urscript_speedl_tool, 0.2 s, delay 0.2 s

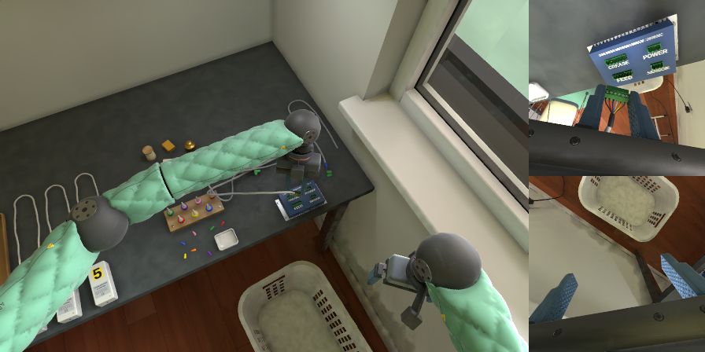R 268 730 134, 0 100 0, -96 0 29, 110. L 73 860 425, -3 94 -33, 99 -2 -15, 30. Camera 1722, -2 88 48, 100 2 0

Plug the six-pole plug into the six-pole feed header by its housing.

speedl(in_tool([0.000, 0.000, 0.000, 0.00, 0.00, 0.00]), a=5) # right
rq_move(0) # right
speedl(in_tool([0.014, -0.004, 0.028, -0.41, -0.57, -0.87]), a=5) # left
rq_move(255) # left
